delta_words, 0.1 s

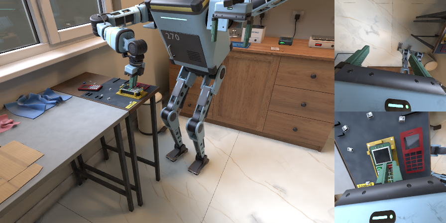R -195 480 1068, -23 97 12, 47 0 88, 13. L 214 194 790, 0 100 0, -76 0 65, 110. Base. Camera 1288, -1 52 85, 100 3 0

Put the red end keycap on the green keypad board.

R right 0 open 15 L right 0 B500500500
